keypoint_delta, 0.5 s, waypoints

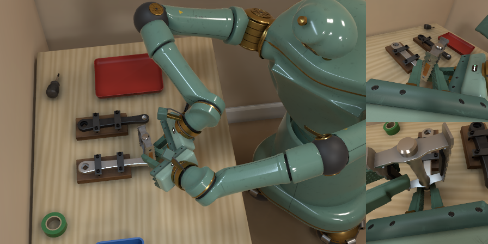R -110 1372 872, -68 70 -19, -29 -2 96, 15. L -113 1314 836, -65 38 66, 71 -1 70, 22. Camera 2216, -2 81 58, 100 2 0

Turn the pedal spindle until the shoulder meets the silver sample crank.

R502501483485497531498498520 L488503497507499503511499513
